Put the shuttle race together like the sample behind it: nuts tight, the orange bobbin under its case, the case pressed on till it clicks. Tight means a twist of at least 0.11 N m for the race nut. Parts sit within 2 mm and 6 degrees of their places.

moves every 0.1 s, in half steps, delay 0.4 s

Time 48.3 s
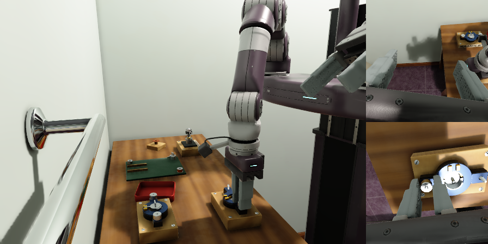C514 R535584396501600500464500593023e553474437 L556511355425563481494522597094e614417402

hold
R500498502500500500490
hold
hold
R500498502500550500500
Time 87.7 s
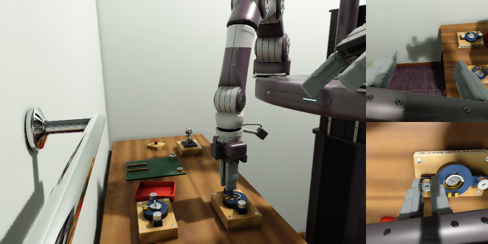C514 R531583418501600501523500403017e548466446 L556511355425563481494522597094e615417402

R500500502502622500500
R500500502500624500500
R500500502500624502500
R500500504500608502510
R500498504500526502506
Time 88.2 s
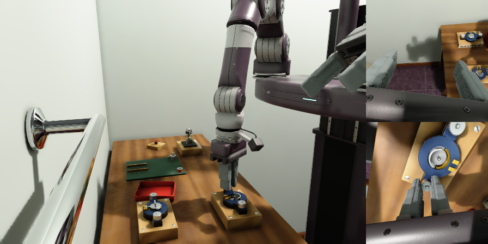C514 R531583418501600500422501437017e548466446 L556511355425563481494522597094e615417402

R500498502500434500500
R502498502500386500500
R502500502500376500500
R502498502498376500500
R500498502498378498500
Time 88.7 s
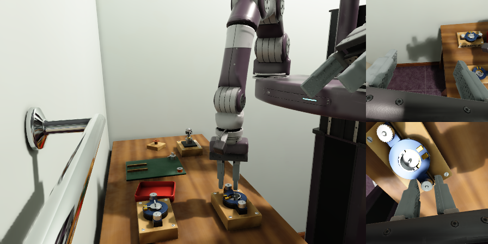C514 R531583418501600500402501522027e548466446 L556511355425563481494522597094e615417402

R500498504500376498500
R500498504500378500500
R502498502500376500500
R502498502500378500500
R502500502498378500500
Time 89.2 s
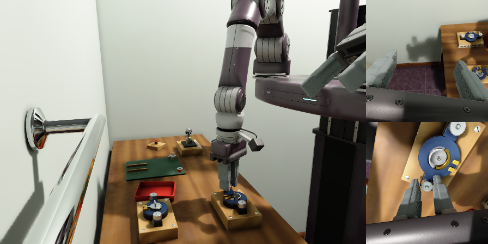C514 R531583418501600500430501428023e548466446 L556511355425563481494522597094e614417402

R500500502498378500500
R500498502500378500500
R500498502500378500500
R502498502500378500500
R502498504500376500500
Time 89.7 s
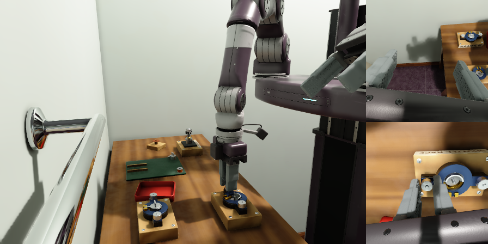C514 R531583418501600500544500410023e548466446 L556511355425563481494522597094e615417402

R502498504500378500500
R500498502500378500500
R500498502500376500500
R500498502500376500500
R502498502500378500500
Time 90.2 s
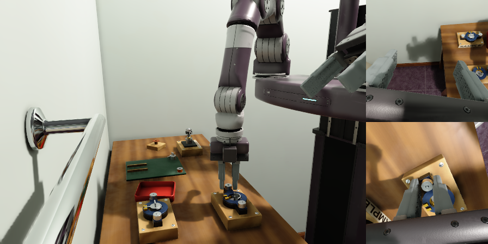C514 R531583418501600501600499500023e548466446 L556511355425563481494522597094e615417402

R502498502498388500488
R502498504498426500500
hold
R500500502500496500500
R500500502500508500500
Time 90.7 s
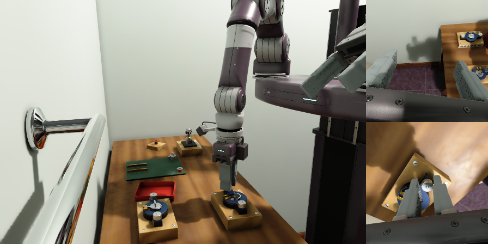C514 R531583418500600501553499585023e548466446 L556511355425563481494522597094e615417402

R500500502500550500500
R500500502500596500490
R500500502500618500500
R500500502500622500500
R500500502500624500500
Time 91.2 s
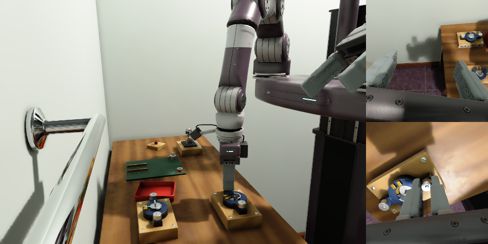C514 R531583418501600501514499599017e548466446 L556511355425563481494522597094e615417402

R500500504500624500500
R500500504502624500500
R500500504502622500500
R500500502500622500500
R500500502500624500500
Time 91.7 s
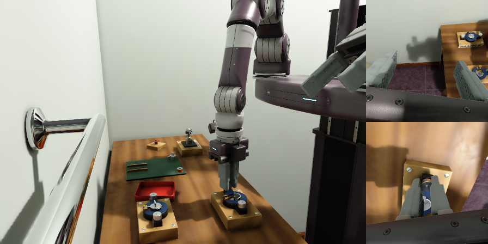C514 R531583418501600500585499552017e548466446 L556511355425563481494522597094e615417402

R500500502500622500500
R500500502500622502500
R500500502500622502500
R500500502500622500500
R500500502500624500500
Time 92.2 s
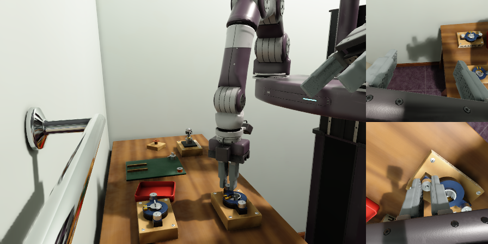C514 R531583418501600501577500436017e548466446 L556511355425563481494522597094e615417402

R500500502500622500500
R500500502500622500500
R502500502500620500500
R500498502500494500500
R500498502
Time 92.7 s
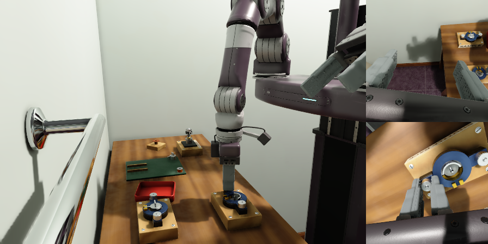C514 R531583418501600500477501403017e548466446 L556511355425563481494522597094e615417402

hold
hold
hold
R500498502500544500500
R500498502500590500500
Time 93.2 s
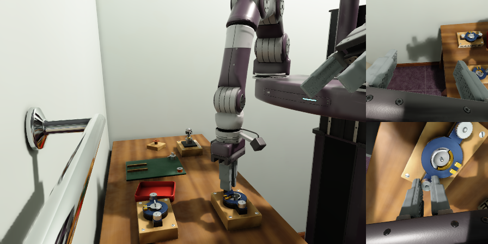C514 R531583418501600501438501422017e548466446 L556511355425563481494522597094e614417402

R500498502500610500500
R500498502500604502500
R500498502500568502500
R500498500
hold
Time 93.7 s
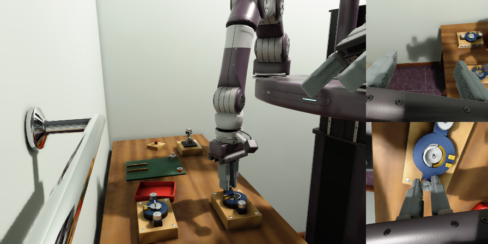C514 R531583418501600501413502451017e548466446 L556511355425563481494522597094e615417402

hold
R500498500498502500510
R500498500498502500507
hold
hold
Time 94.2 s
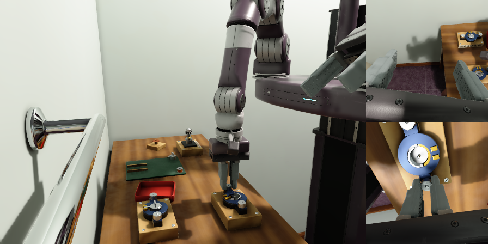C514 R531583418501600501401501488017e548466446 L556511355425563481494522597094e615417402

hold
hold
R502492504
R500480506
R489468522498496502500
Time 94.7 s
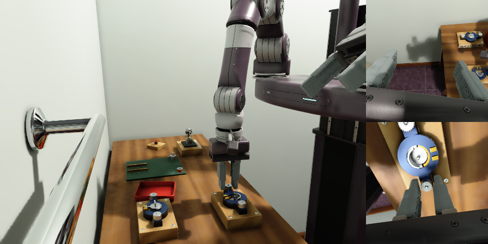C514 R531583418501600500401501488024e548466446 L556511355425563481494522597094e615417402

R470462545494492506500
R451468570490484510503
R436484591489470514500
R429500605493460514500
R425508613502454510500
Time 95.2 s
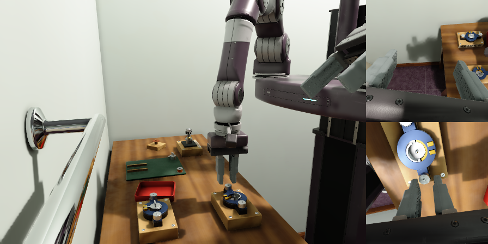C514 R529579421500600499401500487024e548462448 L556511354425563482494521597094e615417402

R427512615508454504503
R429514617514454497500
R437520609514458491500
R448530594512468491500
R463534566508480492500
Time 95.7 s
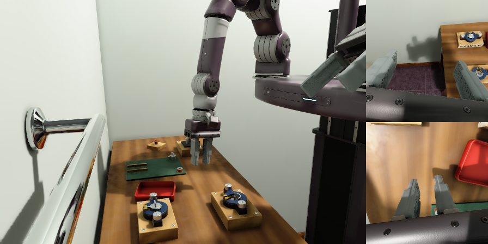C514 R514577442492599492408490461027e538456464 L556511355425563482494522597094e615417402

R480532535504490496500
R495524514
hold
R502502502
hold
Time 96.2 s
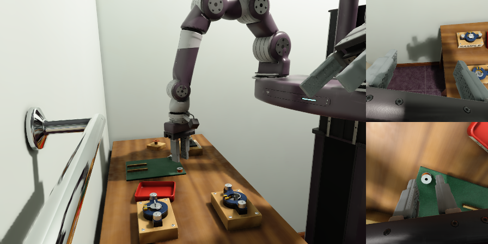C514 R499583467501600499425500434030e524462478 L555511355425563481494522597094e615417402

hold
R500504500
R502510500
R502518502
R502524502500498502500
R500522502
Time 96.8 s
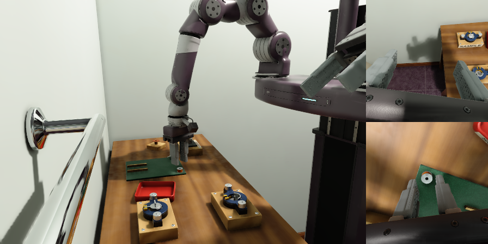C514 R499586469501600499426500433030e522465479 L556511355425563481494522597094e615417402

R500514500
R502506500500500500500
hold
R502498502
R500498502500500500487
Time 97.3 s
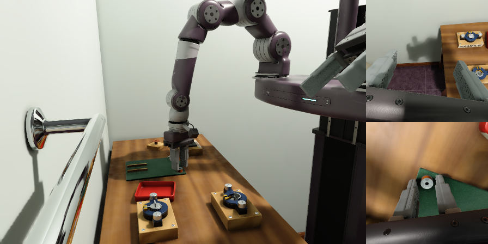C514 R498591469501600500427500432030e521469478 L555511355425563481494522597094e615417402

hold
hold
R502500502500500500495
hold
hold
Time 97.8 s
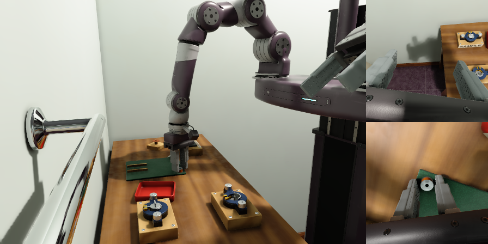C514 R499592469501600500427500432020e520470478 L556511355425563481494522597094e615417402

R502486500
R504472496
R513452479498498502500
R526440457498492506500
R541446428496480510500
R554464402491470514500
R561478389489462516500
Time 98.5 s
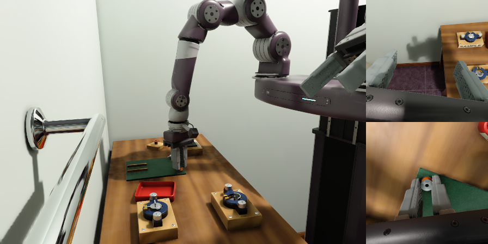C514 R499590468501600500427500432019e521468478 L555511355425563481494522597094e615417402

R565484385487460513500
R567486387492460506500
R571488389500458498500
R573490389508458492500
R571492395513460489500
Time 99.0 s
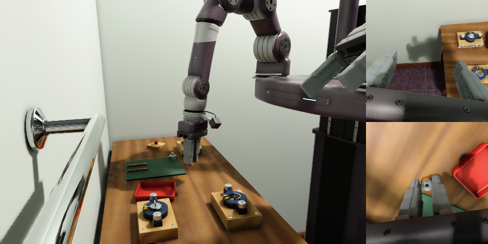C514 R509579448491599494442490419019e534458467 L556511355425563481494522597094e615417402

R564498405515468489500
R556506422513478489500
R536514450508488492500
R519518475
R506512492
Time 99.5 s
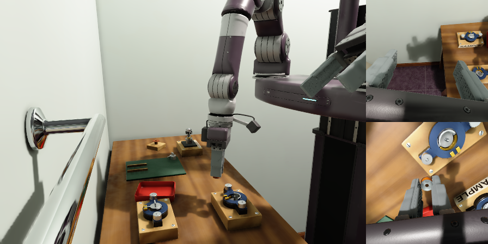C514 R525576420495600494475493404019e548459451 L556511355425563481494522597094e615417402

hold
hold
R502498502
hold
hold
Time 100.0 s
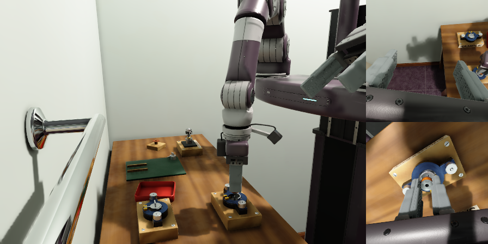C514 R533579408500600501485501401019e552466443 L556511354425563481494522597094e615417402

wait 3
R500500504
R498504504
R498508504
R500508502
R502510502
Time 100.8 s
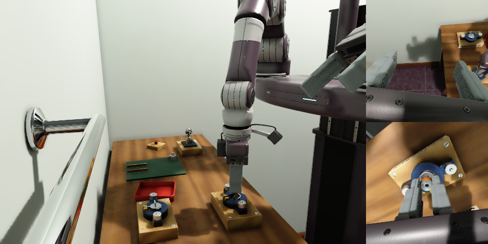C514 R533579407500600500485500401019e552466443 L556511355425563481494522597094e615417402

R502510502
R502510502
R500508502
R500504502
hold
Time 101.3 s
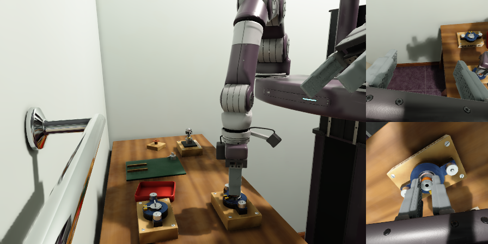C514 R533581407500600500485501401019e551467442 L556511355425563481494522597094e615417402

hold
R502500502500500500510
R502500502500500500505
hold
R500498502
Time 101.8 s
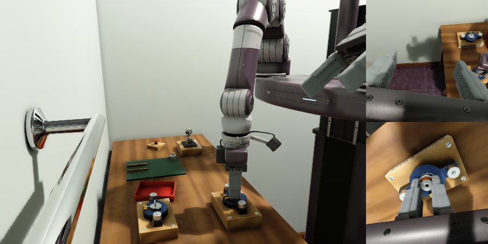C514 R533583407500600500485500401019e551469442 L556511355425563481494522597094e615417402

hold
hold
hold
hold
R500486504
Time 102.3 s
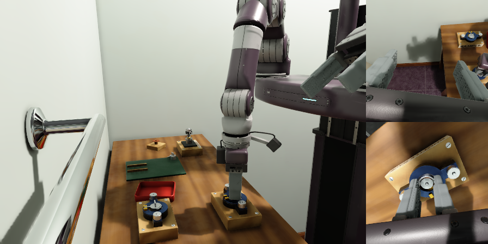C514 R533583407500600501485501401024e551469441 L556511354425563481494522597094e615417402

R498472510
R485462531496502502500
R471460559494506504500
R456472588492514506500
R447488606490520508500
R443498616492528508500
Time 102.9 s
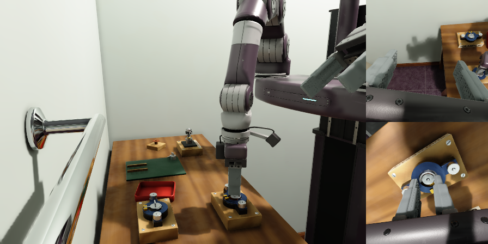C514 R532580409500600500485500401024e551467442 L556511354425563481494522597094e615417402

R443502618496532506503
R445504620500534502500
R444506622502536500500
R442506624504536498500
R444508624506536496500
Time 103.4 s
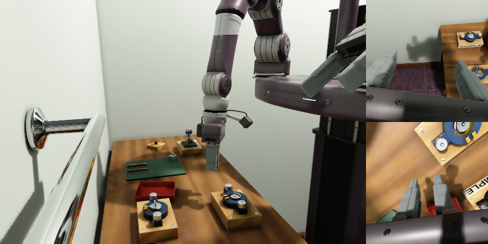C514 R522575430495600493471491405024e544456457 L556511355425563482494522597094e615417402

R446508624506534494500
R446508624506534494500
R446508624504534494500
R447508618504530494500
R453516604504522496500
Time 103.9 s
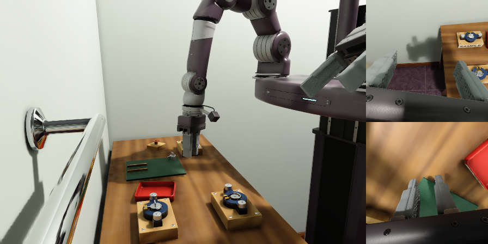C514 R508577461494600496443493418027e531455475 L556511355425563482494522597094e615417402

R462526586504514496500
R478530553502508498500
R491528524
R500518508
hold
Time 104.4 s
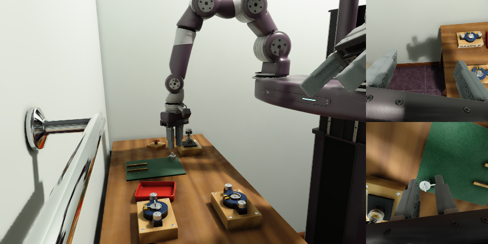C514 R495580491499600499423499437027e521459495 L555511355425563481494522597094e615417402

hold
hold
R500498500
hold
R502504498500500500488
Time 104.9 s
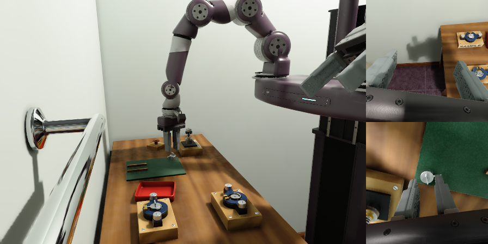C514 R492586498500600500421500439027e517464499 L555511355425563481494522597094e615417402

R504512498
R504518498500502500500
R502520498
R502516500
hold
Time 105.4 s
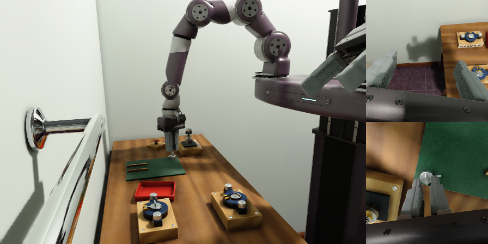C514 R492586498500600500421500439015e517465499 L555511355425563481494522597094e615417402

hold
R502498500500500500485
hold
hold
hold
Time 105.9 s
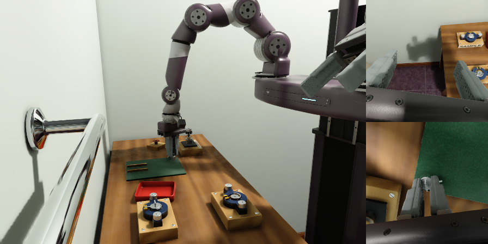C514 R492590497500600500420500440015e516468499 L555511355425563481494522597094e615417402

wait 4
R502498500
hold
hold
R504486498
R504470494
R511450476500500502500
R522440455500502504500
R538450422498508506500
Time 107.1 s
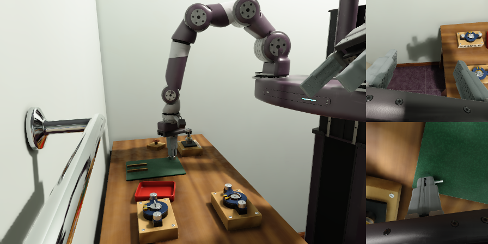C514 R492590497500600500420500440002e516468499 L555511355425563481494522597094e615417402

R549468396498512508500
R553482384496516508500
R556486378492518506500
R558488378488520505500
R560490379488520505500
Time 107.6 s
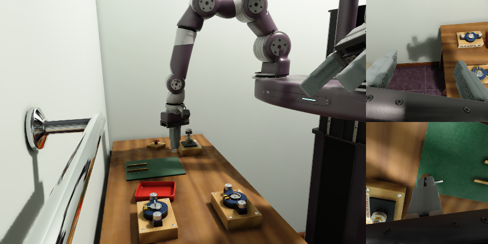C514 R495580490498600500419498441002e522458492 L555511355425563481494522597094e615417402

R559490381488518501500
R562490379490518498500
R562490379494520494500
R561492383498520490500
R563492383503518488500
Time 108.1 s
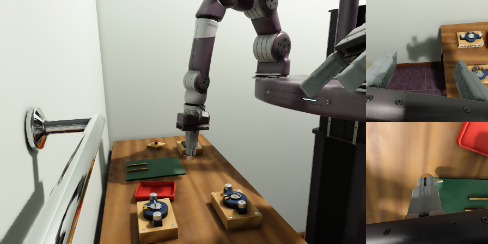C514 R509576457490599496411489457002e535454472 L555511355425563481494522597094e615417402

R563492387507518488500
R557496398508514490500
R546504416506508492500
R531514443
R517518471500502498500
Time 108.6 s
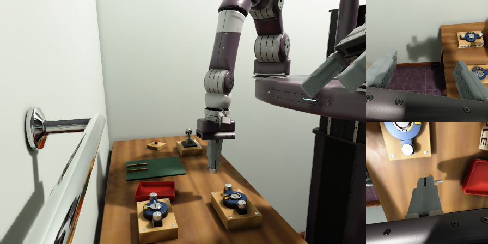C514 R522574430493600495405492471002e547455455 L556511355425563481494522597094e615417402

R506512492
hold
hold
hold
hold
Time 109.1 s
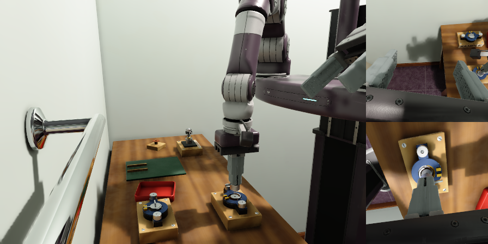C514 R533575407500600501402500480002e553463444 L556511354425563481494522597094e615417402

hold
R500498502
hold
hold
hold
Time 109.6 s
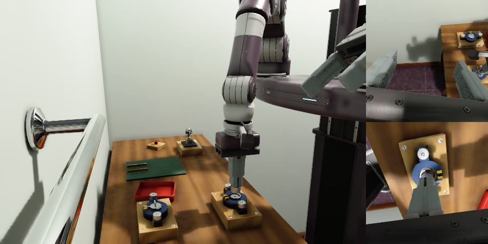C514 R533576407500600501402500480002e553464443 L556511355425563481494522597094e615417402

R498500504
R496502504
R496506504
R500508504
R502508502
R502508502
R500510502
R500510502
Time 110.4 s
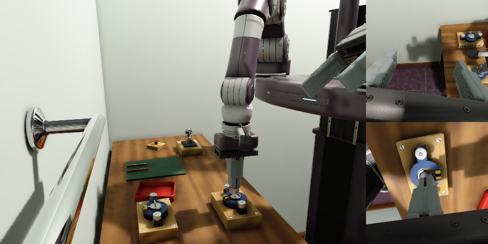C514 R532577407500600501402500480002e552464443 L556511355425563481494522597094e615417402

R502506504
R506502504
hold
R506502506
hold
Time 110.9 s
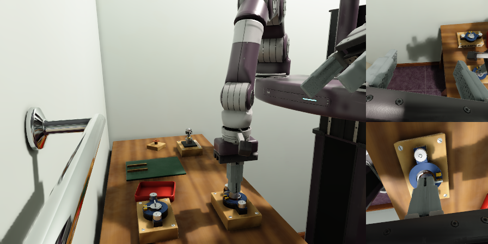C514 R533580407500600501402500480002e552467443 L556511355425563481494522597094e615417402

R504504504
R500506504
R498510502
R498514502
R498518502
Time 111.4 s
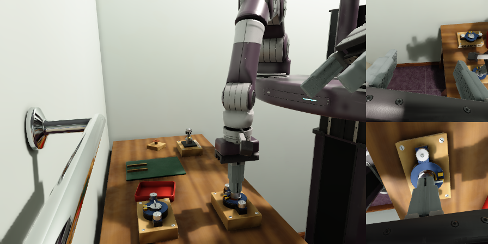C514 R533580408499600500402500480002e552466443 L556511355425563481494522597094e615417402

R500508502
hold
hold
hold
hold
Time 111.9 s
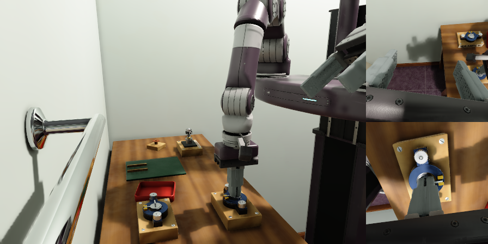C514 R533582407500600501402500480002e551469442 L556511354425563481494522597094e615417402

R502506502
R502510502
R502514504
R502520504
R502524504
R502526502
R502526502
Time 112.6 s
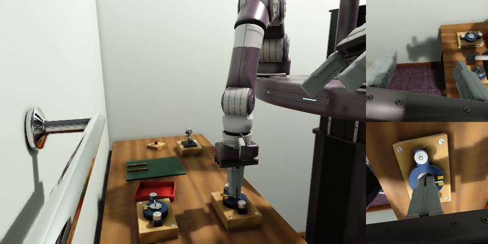C514 R533583407499600501402500480002e551469442 L556511355425563481494522597094e614417402

hold
hold
R502520502
R502516502
R502510502
